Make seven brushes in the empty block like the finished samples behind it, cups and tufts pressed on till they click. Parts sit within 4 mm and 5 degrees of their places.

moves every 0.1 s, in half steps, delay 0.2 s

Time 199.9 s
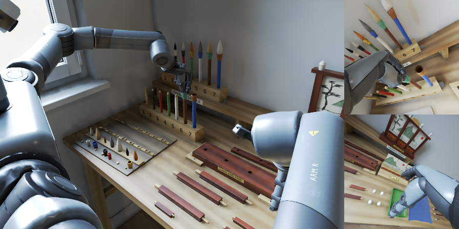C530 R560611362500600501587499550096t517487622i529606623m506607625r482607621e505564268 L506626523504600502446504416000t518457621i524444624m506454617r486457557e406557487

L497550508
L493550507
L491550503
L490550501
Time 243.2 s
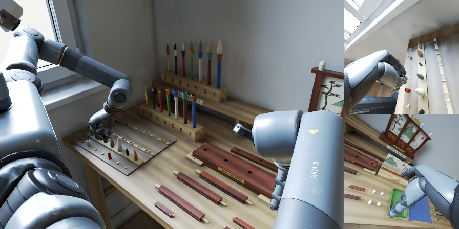C530 R560612363500600501587500550096t517487622i529606623m506607625r482607621e505564268 L426650490497600499597503478007t517466623i524445624m506441624r487458557e380556484

L540482541498538511500i500506498
L540480538498538511500m500510496
L540480538497538508500
L540480538497538508500e524494504
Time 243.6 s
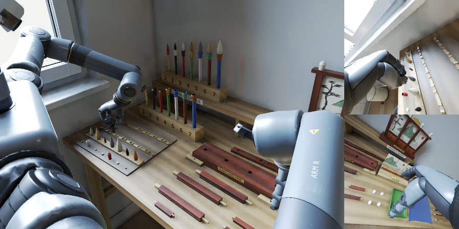C530 R560612363500600500587500550096t517487622i529606623m506607625r482607621e505564268 L435645498488599497587509451006t517466623i524446624m506440625r486457556e386557485

L538480537497538508500e525492502
L540480538499538509500
L540480538499538509500
L540478538497538508500
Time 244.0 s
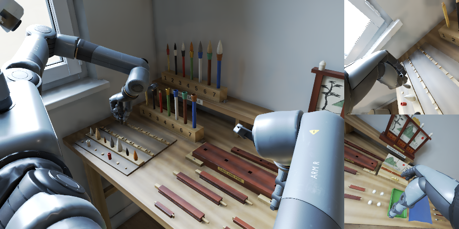C530 R560612363500600500587500550096t517487622i529606623m506607625r482607621e505565268 L443641507481598498569512429006t517466623i524446624m506441625r486457556e391556486

L538478537496538509500
L538480537496538509500
L538480537497538508500
L538480537497538508500
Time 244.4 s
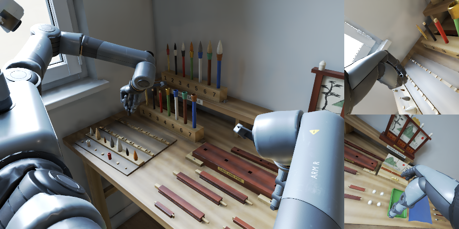C530 R560612363500600500587500550096t517487622i529606623m506607625r482607621e505565268 L452637515474596501545513412006t517466623i524446624m506441625r486457556e395556486

L538480537499538509500
L540480538499538509500
L538480537497538508500
L538478537497538508500i500504498m500510495
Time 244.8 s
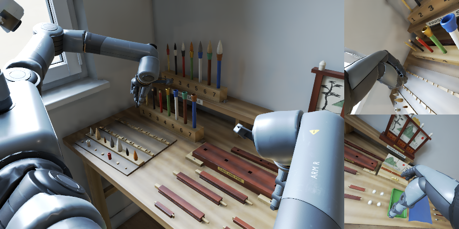C530 R560612363500600501587500550096t517487622i529606623m506607625r482607621e505565268 L460632524468594506518513402006t517466623i524446624m506441625r486457556e398555486

L538478537497538508500
L539478535497538508500
L539480535497538508500
L538480537497538508500
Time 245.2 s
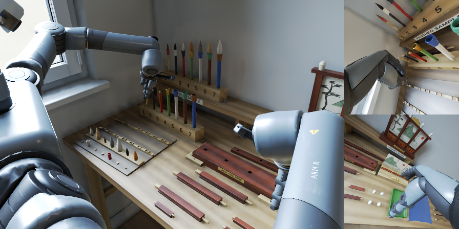C530 R560612363500600501587500550096t517487622i529606623m506607625r482607621e505565268 L468628532464592513489509401006t517466623i524446624m506441625r486457556e399555486

L537480539497538508500
L538480537497538508500
L538482537498536506500
L538498537499524504500
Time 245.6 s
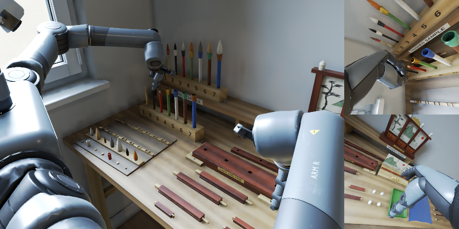C530 R560612363500600501587500550096t517487622i529606623m506607625r482607621e505565268 L477624540462590520461504408006t517466623i524446624m506441625r486457556e402555486

L533512534499512502500
L520512520500506500500
Lt500488496i500502500m500509496
L498500499t499490497i500501500m500508496
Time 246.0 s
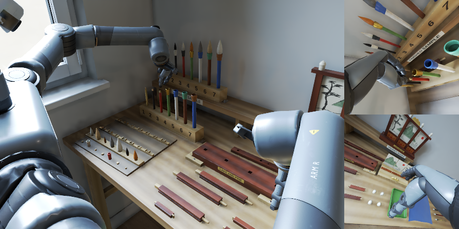C530 R560612363500600500587500550096t517487622i529606623m506607625r482607621e505565268 L483625547463590523450501413006t517466623i524446624m506441625r486457556e407557487

Lt499491497
hold
hold
hold
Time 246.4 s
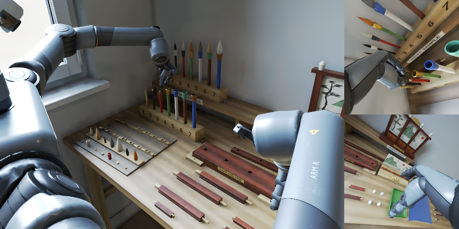C530 R560612363500600501587500550096t517487622i529606623m506607625r482607621e505565268 L483625547463590524450502413007t517466623i524445624m506441625r486457556e407557487

hold
hold
hold
L497508501499500497500
L495514504498500496500
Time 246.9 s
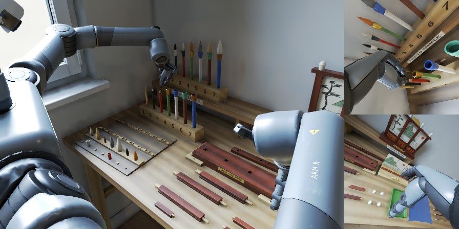C530 R560612363500600501587500550096t517487622i529606623m506607625r482607621e505565268 L483625547463590524450502413007t517466623i524445624m506441625r486457556e407557487

L493518503499500494500
L493516503499500494500
L494512501
L497508501
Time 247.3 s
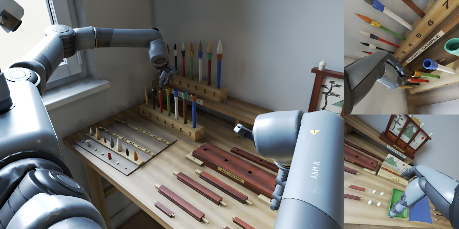C530 R560612363500600500587500550096t517487622i529606623m506607625r482607621e505565268 L482628548466591523450503413007t517466623i524445624m506441625r486457556e405558487

L494506501
L491502506499500497500
L487498508493500486500
L487496506484500473500
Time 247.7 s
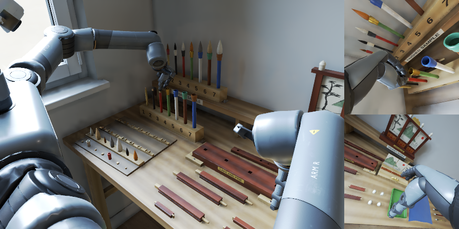C530 R560612363500600501587500550096t517487622i529606623m506607625r482607621e505565268 L481630548467592523450503413007t517466623i524445624m506441625r486457556e404558487

L486494507481500466500t501489497
L487496508481500466500
L490498508481500466500t501488496i500502499m500509496
L490498508483500467500t500486495i500503499m500510495
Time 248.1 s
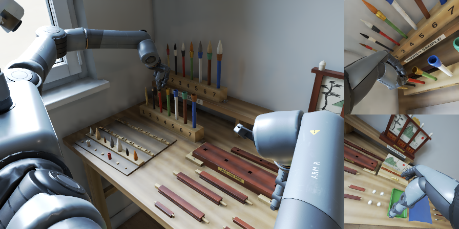C530 R560612363500600501587500550096t517487622i529606623m506607625r482607621e505565268 L479630549485598512451503413007t517466623i524445624m506441625r486457556e395558487

L494498506490500479500i500504499
L498498503496500492500m500511495
L501500498t500491497i500502499m500509496
hold
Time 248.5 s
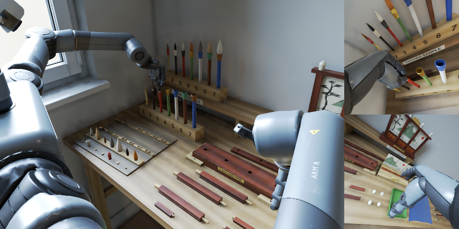C530 R560612363500600501587500550096t517487622i529606623m506607625r482607621e505565268 L478630550504600502451504413006t517466623i524445624m506440625r486457556e389558486

Lt500493498i500501500m500507497
L499502502t500497499m500502499
L499504502t500501500i500499500m500499500
Lt500501500i500498500m500498500
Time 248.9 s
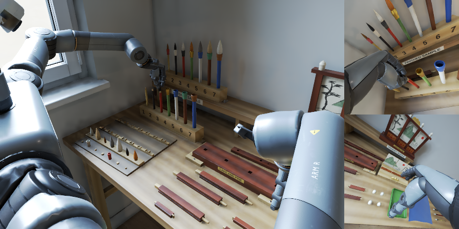C530 R560612363500600501587500550096t517487622i529606623m506607625r482607621e505565268 L479630550504600502451503413007t517466623i524445624m506440625r486457556e390559486

L501506498t500502500i500497500m500498500
Lt500502500i500497500m500498500
Lt500505500i501494500m500496500r500501502
Lt500504500i501493500m500497500r500501505
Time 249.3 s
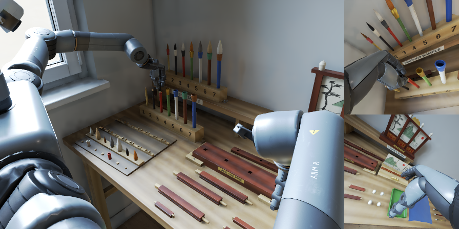C530 R560612363500600501587500550096t517487622i529606623m506607625r482607621e505565268 L478631550504600502451503413012t517468623i524443624m506438625r486457556e390559486

L498498499t500502500i501494500r500502506
Lr500502506
L499496502r500501505
L499488502r500500504
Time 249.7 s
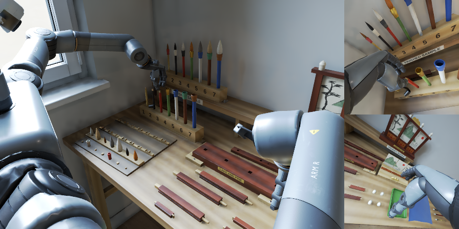C530 R560612363500600500587500550096t517487622i529606623m506607625r482607621e505565268 L478631550504600502451503413020t517472623i525436624m506435625r487459562e390559486

L497480501t500498501i500501501m500503500
L496482499t500496501i500504501m500506500
L496488499t500496500i500505500
Lt500494500i499507500m500506500
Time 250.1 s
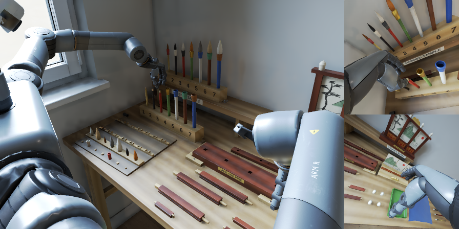C530 R560612363500600500587500550096t517487622i529606623m506607625r482607621e505565268 L478628550504600502451503413019t517471624i525435625m506436625r487460566e389558486

L500498500t500495500
Lt500497500i500501500m500501500
L500500500t501492498i500505498m500505498r500500499
L499508502t500498500i500501500m500501500r500500501e504496501
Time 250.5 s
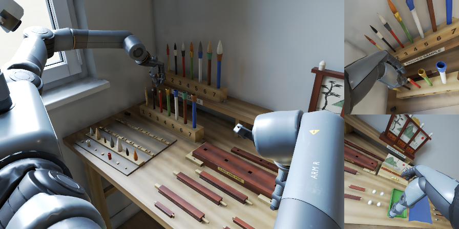C530 R560612363500600500587500550096t517487622i529606623m506607625r482607621e505565268 L478627550504600502451503413006t517465624i524442625m506443625r487460567e388558486

L499516502r500500501
L501520503
L501526503m500499500
L499524502
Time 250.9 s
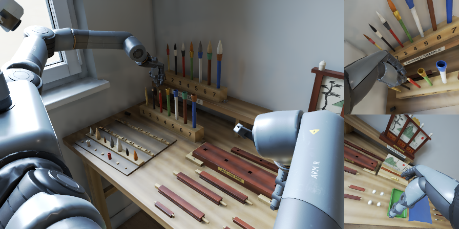C530 R560612363500600501587500550096t517487622i529606623m506607625r482607621e505564268 L478629550504600502451503413002t517463624i524443625m506444625r487460567e389558486

L499518502
L499510502
hold
hold
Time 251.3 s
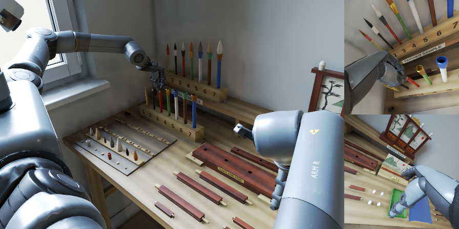C530 R560612363500600500587500550096t517487622i529606623m506607625r482607621e505564268 L477634551504600502451503413003t517463624i524443625m506443625r487460567e390559486

hold
L500498500t500505500i500495500m500495500
L500496500t500509500i501491500m500491500
hold
hold
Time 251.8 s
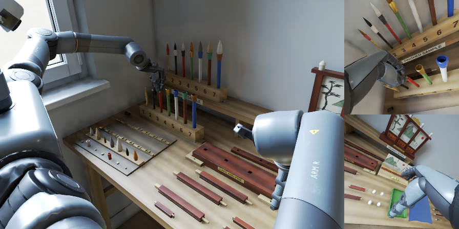C530 R560612363500600500587500550096t517487622i529606623m506607625r482607621e505564268 L477634551504600502451503413011t517467624i525439625m506439625r487460567e390559486

L501498498
hold
L500498500
hold
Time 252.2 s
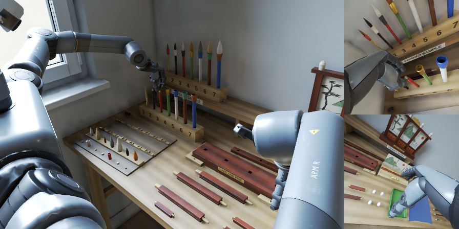C530 R560612363500600501587500550096t517487622i529606623m506607625r482607621e505564268 L478633551504600502451503413021t517472624i525434625m506435625r487460567e390559486

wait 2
L494476498
L483458496501500503500
L451480491504496508500
L418518487507492514500
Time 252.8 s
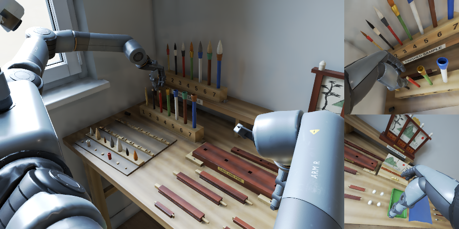C530 R560612363500600500587500550096t517487622i529606623m506607625r482607621e505564268 L476629550503600502451503413021t517472624i525434625m506435625r487460567e388557486

L403540484506490516500
L403546484506490516500r500500499
L403548484505490518500
L407546485505490518500
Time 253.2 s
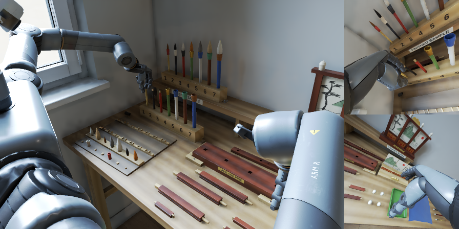C530 R560612363500600500587500550096t517487622i529606623m506607625r482607621e505564268 L456635548492599507457503410021t517472624i525434625m506434625r487460567e377553482

L426536489506492513500
L448526492503494509500
L472514496501496506500
hold
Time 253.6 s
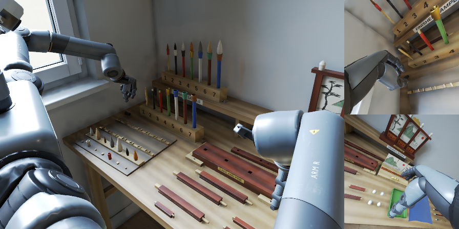C530 R560612363500600501587500550096t517487622i529606623m506607625r482607621e505564268 L439642545482598511462503408021t517472624i525434625m506434625r487460566e371552479

hold
hold
hold
L500500500
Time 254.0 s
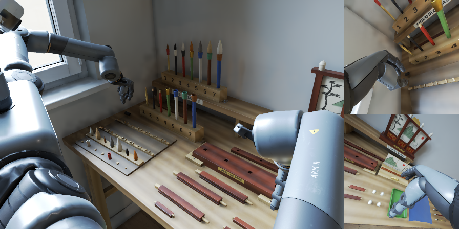C530 R560612363500600501587500550096t517487622i529606623m506607625r482607621e505564268 L438643545481598511463503407021t517472624i525434625m506434625r487460566e371552479

Lt500504501i501494501m500503498
Lt500517502i502481502m500515486
Lt500531500i503469500m500522467
Lt500535497i503468497m500518461
Lt500526496m500507470
hold
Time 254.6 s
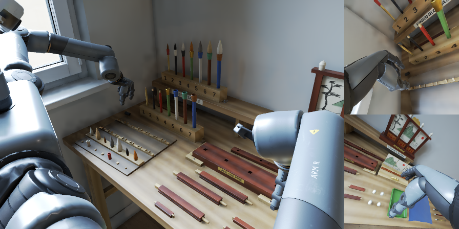C530 R560612363500600500587500550096t517487622i529606623m506607625r482607621e505564268 L438643545481598511463503407045t517494625i527410627m506454600r487460566e371552479

Lt500505499m500500494
Lm500499496
L499500502t500497501i499507501m500499496
L498506511502500504500t500492502i499513501
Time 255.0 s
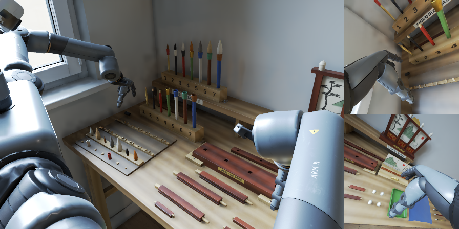C530 R560612363500600500587500550096t517487622i529606623m506607625r482607621e505564268 L438643545481598511463503407071t517513622i529395624m506457578r487460566e371552479

L496514521503498507500t500487502i498515501
L496518528503498507500t500489501i499513500
L495518530503498507500t500489500i499513500
L494518527504500505500t500490500i499512500
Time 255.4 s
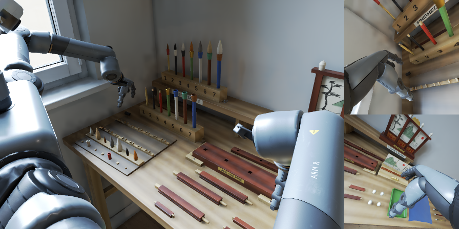C530 R560612363500600501587500550096t517487622i529606623m506607625r482607621e505564268 L438645548478597512463503407053t517503624i528410625m506456575r487460566e373553480

L491516528504500505500t500490500i499512500
L494516527504498508500t500490500i499512500
L496516528504498508500t500491500i499511500
L496516528503498507500t500492500i500505500
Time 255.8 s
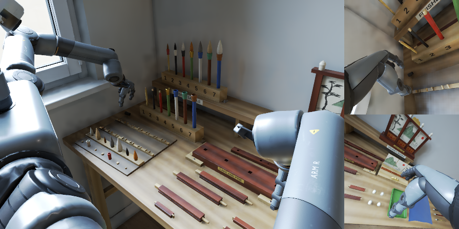C530 R560612363500600501587500550096t517487622i529606623m506607625r482607621e505564268 L436648554473595514464503407034t517491624i526425625m506456575r487460566e377556483

L494516527504498505500t500492500i500503500
L492516526504500505500t500490500
L494516527503500507500t500496499i499507499e523512508
L494516527503498507500t501481495i498521493m500500498r500500498e528510509
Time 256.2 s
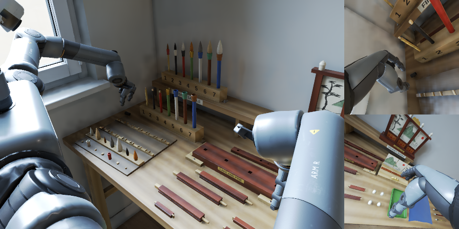C530 R560612363500600500587500550096t517487622i529606623m506607625r482607621e505564268 L435652560469594516465504407019t517481624i525433625m506456575r487460566e381559485

L495518526504498505500t500497500i500499500m500500501r500500501
L493520522504500505500t501488497i500506497m500500499r500500499
L492520519504500505500t500506502i501488503m500500501r500500501
L492520516
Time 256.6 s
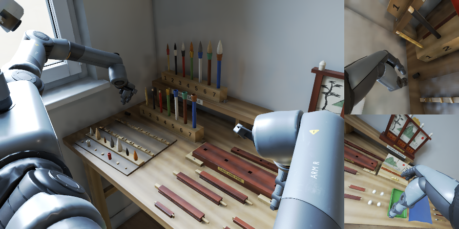C530 R560612363500600500587500550096t517487622i529606623m506607625r482607621e505564268 L433656566464592517465504406003t517469622i525442623m506456574r487460566e387562486

L494522513
L493520510
L496520507502500501500
L496518507
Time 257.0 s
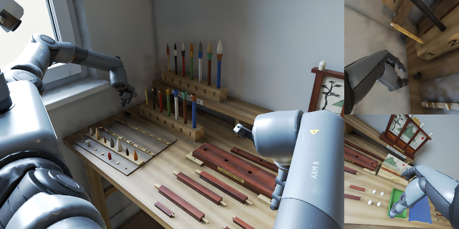C530 R560612363500600501587500550096t517487622i529606623m506607625r482607621e505564268 L432660569462591519465505406011t517473624i525434624m506456575r487460566e389565487

L494516506
L496510502
L499504502
hold
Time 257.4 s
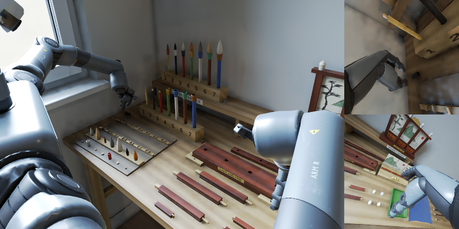C530 R560612363500600501587500550096t517487622i529606623m506607625r482607621e505564268 L430664571462590519465505406012t517474624i525434625m506456575r487460566e391567487

hold
hold
L498518503500502500500
L497534505500504500500
L497542505
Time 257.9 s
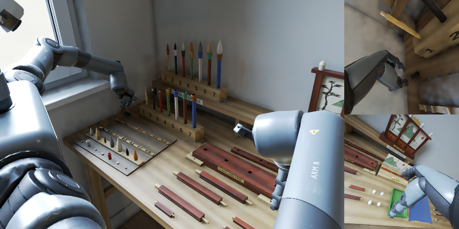C530 R560612363500600501587500550096t517487622i529606623m506607625r482607621e505564268 L430664571462591519465505407012t517474624i525434625m506456575r487460566e391568487

L499538504500502500500
L501528503
L500516500
hold
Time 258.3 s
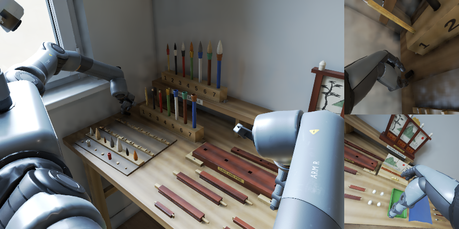C530 R560612363500600500587500550096t517487622i529606623m506607625r482607621e505564268 L430673572462590520463505407012t517474624i525434625m506456575r487460566e395573488

hold
L500506500
hold
Lt500496500i500501501
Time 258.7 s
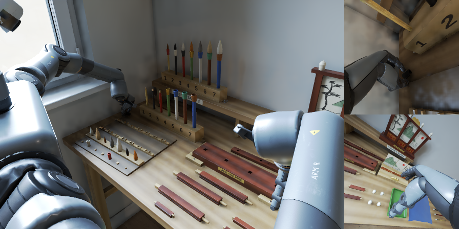C530 R560612363500600501587500550096t517487622i529606623m506607625r482607621e505564268 L430673572462590520463505407012t517474624i525434624m506456575r487460566e395574488

Lt500494500i500503501
Lt500494500i500504500
Lt500495500i500506500
Lt500495500i500507500
L499508497497502501500t500495500i500507500
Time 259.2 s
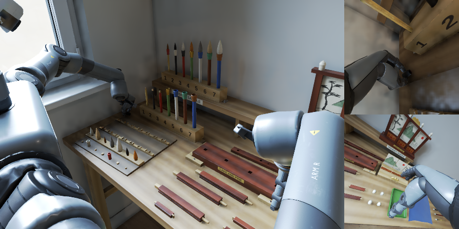C530 R560612363500600501587500550096t517487622i529606623m506607625r482607621e505564268 L430673572463590520463506407006t517468624i525435625m506456575r487460566e395574488

Lt500498499i500505498
Lt501495498i500509497m500500498r500500498
Lt501494497i499509496m500500497r500500497
Lt501493498i499510497m500500497
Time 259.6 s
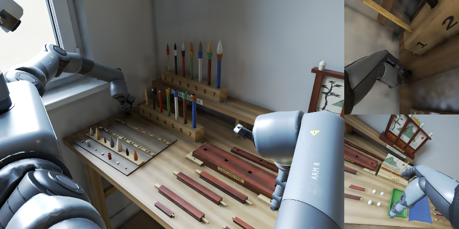C530 R560612363500600501587500550096t517487622i529606623m506607625r482607621e505564268 L430673572463591520462506408003t517467624i525437626m506456575r487460566e395574488

Lm500500497r500500497
Lm500500497r500500497
Lm500500497
L497506498m500500497r500500497
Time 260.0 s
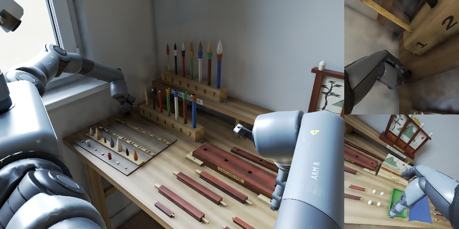C530 R560612363500600501587500550096t517487622i529606623m506607625r482607621e505564268 L430673572463591520462506408002t516466623i525438625m506456571r487460563e395574488

L497500498
L498492496m500500497r500499498
L502482497
L505472496t502495499i499506498r500499499
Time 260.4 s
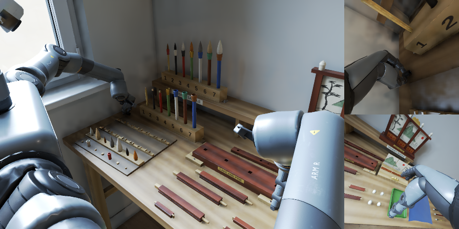C530 R560612363500600501587500550096t517487622i529606623m506607625r482607621e505564268 L430673572463591520462505408002t516466623i525439625m506456567r487460559e394573488

L508462496i499505498m500500501r500500501
L509460494m500500502
L505474496r500500502
Lm500500502
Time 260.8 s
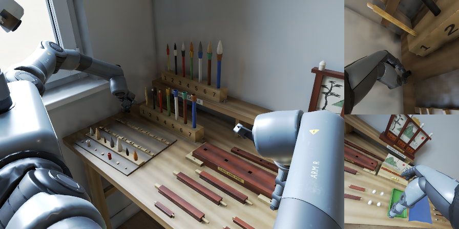C530 R560612363500600500587500550096t517487622i529606623m506607625r482607621e505564268 L431667571463591520462505408003t516467624i525439625m506456566r487459559e392569487

hold
hold
hold
hold
hold
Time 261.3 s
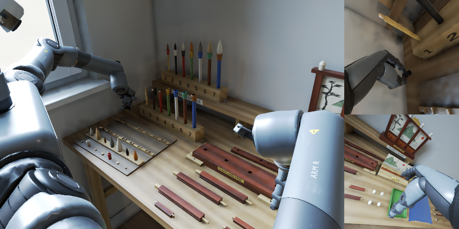C530 R560612363500600501587500550096t517487622i529606623m506607625r482607621e505564268 L432665571463591520462504407003t517467624i525439625m506456569r487458561e391568487

L503492478500490500500
L506484454500482500500
L510474434500472500500
L510472423497466501500
L505480427497462501500t502493499
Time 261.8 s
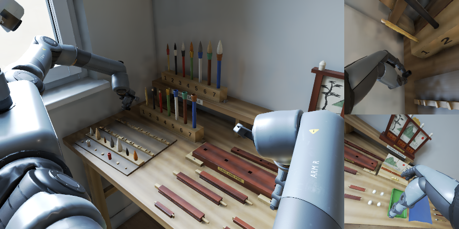C530 R560612363500600500587500550096t517487622i529606623m506607625r482607621e505564268 L433662563461591515474505404003t517467624i525439625m506456569r487458561e389565487

L503490437497460501500t502492498i499506498m500500499
L503496445499460502500i499507498r500500499
L502498449496462502500i499508498m500500498
L501500448496462502500r500500498
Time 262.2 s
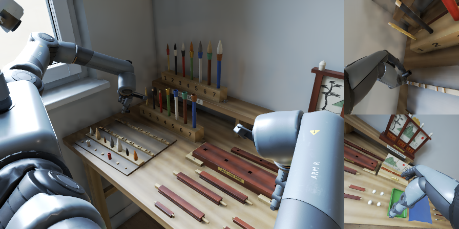C530 R560612363500600500587500550096t517487622i529606623m506607625r482607621e505564268 L434658548458591504502506400003t517466624i525439625m506456568r487458560e390563487

L500500450497462501500m500499498
L500500450499462502500r500499499
L500500450499462502500
L501500451497462501500
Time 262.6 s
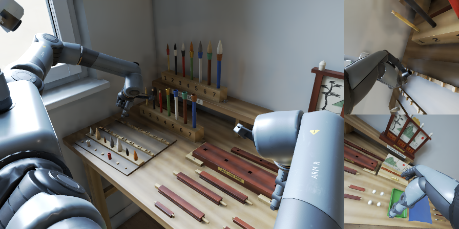C530 R560612363500600501587500550096t517487622i529606623m506607625r482607621e505564268 L434658537459591492530505405003t517467624i525439625m506455566r487458559e393564487

L501498451497462501500
L500498452497462501500e516502501
L498500456497462501500
L500500467498462499500
